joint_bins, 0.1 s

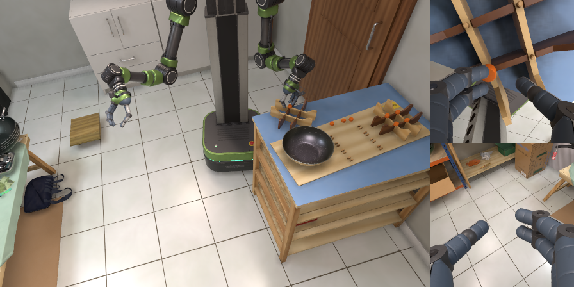R joints 42 26 102 60 -94 65, 645 -526 267, 79 -20 -57, -25 -97 0, 32, tips 0 -25 146, 12 24 147, -12 24 147. L joints 30 -8 128 46 -109 114, 388 303 78, 3 -4 -100, 55 -83 5, 31, tips 0 25 146, 12 -24 146, -12 -24 146. Torso joints 572. Base. Camera 1598 -10 1206, -65 -6 -76, 1 100 -8

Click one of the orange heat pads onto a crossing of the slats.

128 128 128 128 128 128 65 128 128 128 128 128 128 128 128 128 128 127 124 127 131 125 63 128 128 128 128 128 128 128 128 128 128 128 128 128
